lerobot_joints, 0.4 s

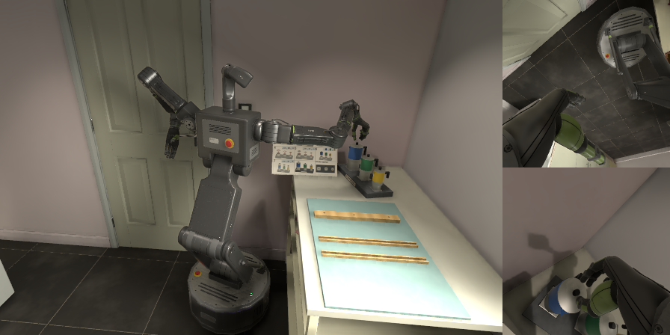R joints 76 64 -54 71 48 -85 48, 552 -574 226, 1 0 -100, 65 -76 0, 26, tips 15 26 124, 24 67 125, 6 67 125, -10 41 65, -22 40 58. L joints 16 134 -61 138 116 -70 31, 24 379 162, -88 -37 -30, -21 -25 94, 96, tips 15 12 123, 21 -106 124, 4 -106 125, -13 -107 122, -28 -104 102. Torso joints 456. Base. Camera -1210 -688 785, 83 38 -42, 42 -91 2
{"right_j1.pos": 76.1, "right_j2.pos": 64.0, "right_j3.pos": -54.3, "right_j4.pos": 70.7, "right_j5.pos": 47.7, "right_j6.pos": -84.8, "right_j7.pos": 48.4, "right_grip.pos": 27, "right_thumb_x.pos": 14.8, "right_thumb_y.pos": 26.1, "right_thumb_z.pos": 124.4, "right_index_x.pos": 23.6, "right_index_y.pos": 67.2, "right_index_z.pos": 125.2, "right_middle_x.pos": 6.0, "right_middle_y.pos": 67.0, "right_middle_z.pos": 125.3, "right_ring_x.pos": -9.9, "right_ring_y.pos": 40.5, "right_ring_z.pos": 65.5, "right_little_x.pos": -21.5, "right_little_y.pos": 39.9, "right_little_z.pos": 58.3, "left_j1.pos": 15.7, "left_j2.pos": 133.9, "left_j3.pos": -60.5, "left_j4.pos": 138.4, "left_j5.pos": 116.0, "left_j6.pos": -69.8, "left_j7.pos": 30.9, "left_grip.pos": 100, "left_thumb_x.pos": 15.0, "left_thumb_y.pos": 12.0, "left_thumb_z.pos": 123.1, "left_index_x.pos": 21.1, "left_index_y.pos": -105.7, "left_index_z.pos": 124.2, "left_middle_x.pos": 4.0, "left_middle_y.pos": -106.2, "left_middle_z.pos": 125.3, "left_ring_x.pos": -12.5, "left_ring_y.pos": -106.9, "left_ring_z.pos": 121.5, "left_little_x.pos": -28.1, "left_little_y.pos": -104.4, "left_little_z.pos": 102.2, "t1.pos": 455.8, "forward.pos": 0.0, "left.pos": 0.0, "turn_left.pos": 0.0}

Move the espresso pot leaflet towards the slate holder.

{"right_j1.pos": 78.9, "right_j2.pos": 63.0, "right_j3.pos": -53.6, "right_j4.pos": 69.6, "right_j5.pos": 47.1, "right_j6.pos": -87.4, "right_j7.pos": 46.5, "right_grip.pos": 27, "right_thumb_x.pos": 14.8, "right_thumb_y.pos": 26.5, "right_thumb_z.pos": 124.0, "right_index_x.pos": 23.7, "right_index_y.pos": 67.3, "right_index_z.pos": 125.8, "right_middle_x.pos": 6.0, "right_middle_y.pos": 66.8, "right_middle_z.pos": 125.0, "right_ring_x.pos": -9.9, "right_ring_y.pos": 40.5, "right_ring_z.pos": 66.2, "right_little_x.pos": -21.2, "right_little_y.pos": 39.5, "right_little_z.pos": 59.1, "left_j1.pos": 15.7, "left_j2.pos": 133.9, "left_j3.pos": -60.5, "left_j4.pos": 138.4, "left_j5.pos": 116.0, "left_j6.pos": -69.8, "left_j7.pos": 30.9, "left_grip.pos": 100, "left_thumb_x.pos": 15.0, "left_thumb_y.pos": 12.0, "left_thumb_z.pos": 123.1, "left_index_x.pos": 21.1, "left_index_y.pos": -105.7, "left_index_z.pos": 124.2, "left_middle_x.pos": 4.0, "left_middle_y.pos": -106.2, "left_middle_z.pos": 125.3, "left_ring_x.pos": -12.5, "left_ring_y.pos": -106.9, "left_ring_z.pos": 121.5, "left_little_x.pos": -28.1, "left_little_y.pos": -104.4, "left_little_z.pos": 102.2, "t1.pos": 455.8, "forward.pos": 0.0, "left.pos": 0.0, "turn_left.pos": 0.0}
